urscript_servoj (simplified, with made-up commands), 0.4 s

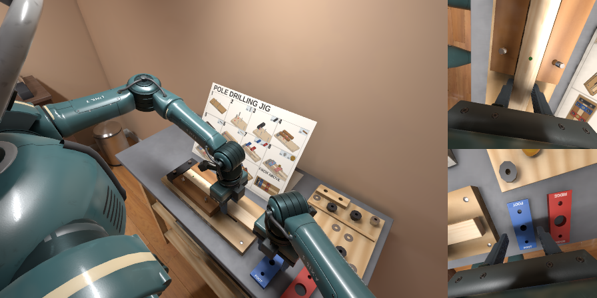R joints 79 65 -95 123 -102 80 -119, 362 -258 53, 0 0 -100, -2 -100 0, 59. L joints 91 0 -107 87 -88 73 -3, 398 -73 48, 0 1 -100, 100 1 0, 37. Torso joints 412. Base. Camera 120 -338 618, 53 53 -66, 70 -72 -2
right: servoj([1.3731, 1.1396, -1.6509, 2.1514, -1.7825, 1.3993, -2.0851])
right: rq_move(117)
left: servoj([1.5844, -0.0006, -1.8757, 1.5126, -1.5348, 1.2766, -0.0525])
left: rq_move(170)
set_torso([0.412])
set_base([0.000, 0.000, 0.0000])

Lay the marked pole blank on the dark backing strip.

left: servoj([1.5880, 0.0111, -1.8753, 1.5243, -1.5349, 1.2772, -0.0529])
left: rq_move(193)
set_base([0.000, 0.000, 0.0004])
